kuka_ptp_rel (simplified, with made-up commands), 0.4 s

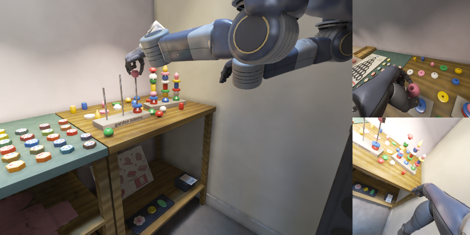R joints -60 76 69 122 -57 -93 -51, 449 -179 1047, 0 0 -100, 100 0 0, 96, tips 15 -12 123, 21 106 124, 4 106 125, -13 107 122, -28 104 102. L joints 8 88 -65 37 31 -80 92, 770 183 1083, 35 -17 -92, -50 -87 -3, 23, tips 15 -20 124, 15 -71 125, 6 -45 63, -10 -43 56, -22 -42 51. Torso joints 588. Base. Camera -136 574 1172, 77 -56 -32, -58 -81 1

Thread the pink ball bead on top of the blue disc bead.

L: PTP_REL {A1 0.79, A2 -8.76, A3 -1.38, A4 1.18, A5 -4.76, A6 6.01, A7 4.66}
L: GRIP(7.8)
L: SET_thumb({thumb_x -1.1, thumb_y 0.3, thumb_z 0.8})
